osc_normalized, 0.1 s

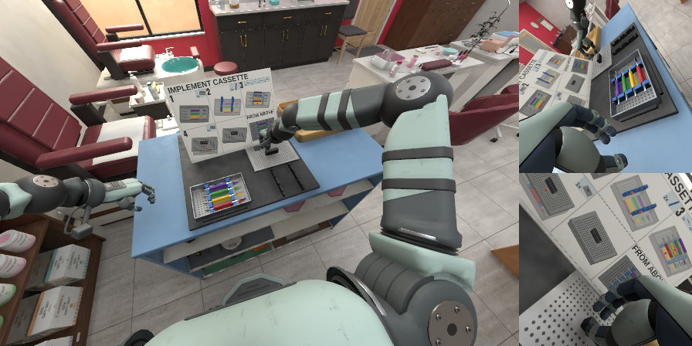R 596 -172 90, 2 1 -100, 100 9 2, 14, tips 12 26 105, 20 52 105, 5 53 105, -8 34 55. L 425 240 143, 0 0 -100, -58 82 0, 22, tips 12 -22 105, 20 -57 105, 6 -57 106, -8 -34 55. Base. Camera 126 -19 595, 57 -16 -81, -26 -96 0

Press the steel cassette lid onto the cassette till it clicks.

[0.047, -0.068, 0.002, -0.003, 0.015, 0.002, 0.65, 0.000, 0.000, 0.000, 0.000, 0.000, 0.000, 0.000, 0.000, 0.000, 0.000, 0.000, 0.000, 0.000, 0.000, 0.000, 0.000, 0.000, 0.000, 0.44, 0.000, 0.000, 0.000, 0.000, 0.000, 0.000, 0.000, 0.000, 0.000, 0.000, 0.000, 0.000, 0.000, 0.000, 0.000]
